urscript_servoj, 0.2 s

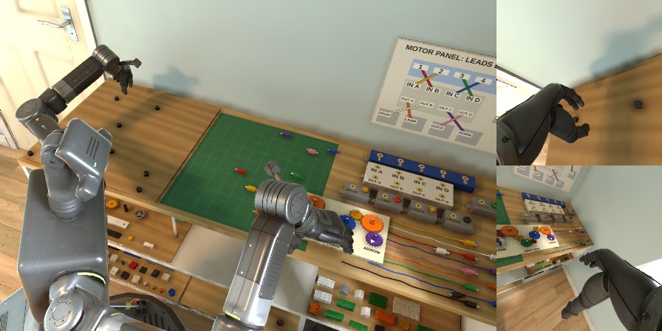R joints 122 41 -72 87 -101 97 -136, 564 -215 324, 0 0 -100, 100 0 0, 96, tips 15 -12 123, 21 106 124, 4 106 125, -13 107 122, -28 104 102. L joints 116 121 -87 91 58 -79 41, 193 780 97, 0 -1 -100, -28 -96 1, 36, tips 15 -21 124, 24 -72 125, 6 -72 125, -10 -40 66, -21 -39 59. Torso joints 178. Base. Camera 268 -631 1058, 21 66 -72, 96 -27 4
servoj([2.1335, 0.7207, -1.2639, 1.5234, -1.7662, 1.6982, -2.3780]) # right
rq_move(0) # right
set_thumb([0.015, -0.012, 0.123]) # right
set_index([0.021, 0.106, 0.124]) # right
set_middle([0.004, 0.106, 0.125]) # right
set_ring([-0.013, 0.107, 0.122]) # right
set_little([-0.028, 0.104, 0.102]) # right
servoj([2.0309, 2.1110, -1.5159, 1.5812, 1.0043, -1.3840, 0.7076]) # left
rq_move(159) # left
set_thumb([0.015, -0.021, 0.124]) # left
set_index([0.024, -0.072, 0.125]) # left
set_middle([0.006, -0.072, 0.125]) # left
set_ring([-0.010, -0.040, 0.066]) # left
set_little([-0.021, -0.039, 0.059]) # left
set_torso([0.178])
set_base([0.000, 0.000, 0.0000])

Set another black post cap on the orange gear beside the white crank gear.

servoj([2.1325, 0.7206, -1.2641, 1.5233, -1.7664, 1.6973, -2.3784]) # right
servoj([2.0321, 2.1298, -1.5242, 1.4455, 1.0008, -1.3118, 0.6241]) # left
set_little([-0.022, -0.039, 0.059]) # left
set_base([0.000, 0.000, 0.0001])
